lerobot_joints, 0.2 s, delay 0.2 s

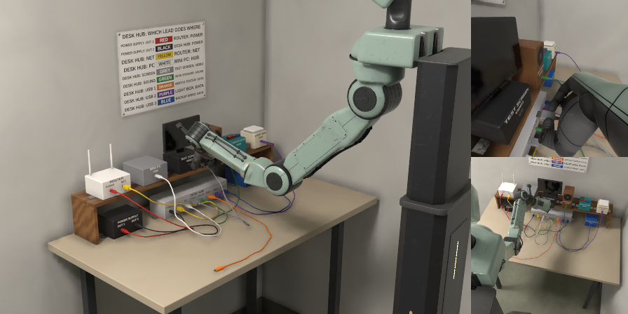R joints 0 38 71 -43 -86 105, 811 -152 959, 52 -11 -85, -17 -98 2, 5, tips 23 39 128, 24 72 131, 8 54 75, -14 52 67. Torso joints 645. Base. Camera -641 1600 1760, 56 -76 -32, -80 -59 0
{"j1.pos": 0.2, "j2.pos": 38.3, "j3.pos": 71.0, "j4.pos": -43.0, "j5.pos": -85.6, "j6.pos": 104.6, "grip.pos": 4, "thumb_x.pos": 22.7, "thumb_y.pos": 38.7, "thumb_z.pos": 128.4, "index_x.pos": 24.3, "index_y.pos": 72.2, "index_z.pos": 131.4, "middle_x.pos": 8.2, "middle_y.pos": 53.7, "middle_z.pos": 75.4, "ring_x.pos": -13.6, "ring_y.pos": 52.2, "ring_z.pos": 67.3, "t1.pos": 644.6, "forward.pos": 0.0, "left.pos": 0.0, "turn_left.pos": 0.0}

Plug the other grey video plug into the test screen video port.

{"j1.pos": 0.3, "j2.pos": 42.3, "j3.pos": 62.2, "j4.pos": -43.5, "j5.pos": -82.4, "j6.pos": 108.2, "grip.pos": 0, "thumb_x.pos": 25.5, "thumb_y.pos": 61.6, "thumb_z.pos": 115.5, "index_x.pos": 28.8, "index_y.pos": 49.2, "index_z.pos": 116.4, "middle_x.pos": 8.2, "middle_y.pos": 53.0, "middle_z.pos": 75.7, "ring_x.pos": -13.6, "ring_y.pos": 51.4, "ring_z.pos": 67.3, "t1.pos": 644.6, "forward.pos": 0.0, "left.pos": 0.0, "turn_left.pos": 0.0}
